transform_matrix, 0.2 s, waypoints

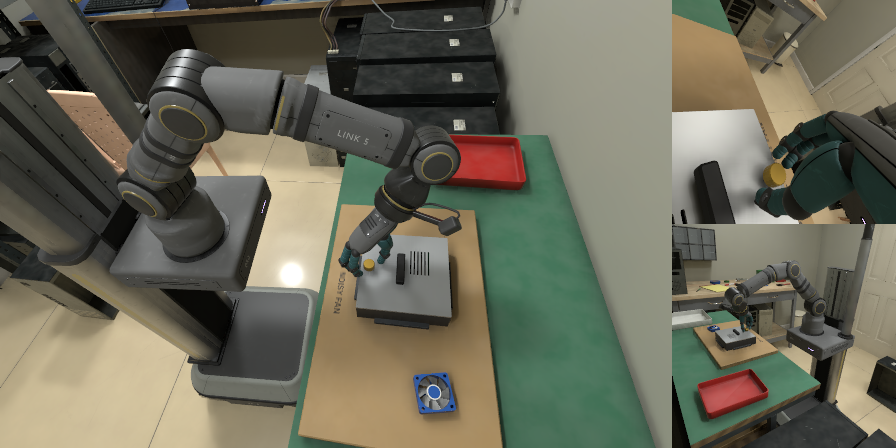R 448 -101 75, 1 0 -100, -89 -46 0, 31, tips 13 18 104, 20 61 105, 5 61 105. Base. Camera 474 -395 574, -15 60 -79, 99 10 -11
matrix: 0.463 -0.886 0.005 0.448 -0.886 -0.463 -0.003 -0.101 0.005 -0.003 -1.000 0.075; gripper: 0.031; thumb: 0.013 0.018 0.104; index: 0.020 0.061 0.105; middle: 0.005 0.061 0.105
base: 0.000 0.000 0.000

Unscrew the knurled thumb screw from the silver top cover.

matrix: 0.227 -0.974 -0.004 0.448 -0.974 -0.227 -0.002 -0.101 0.001 0.004 -1.000 0.076; gripper: 0.023; thumb: 0.013 0.022 0.104; index: 0.020 0.058 0.105; middle: 0.005 0.057 0.105
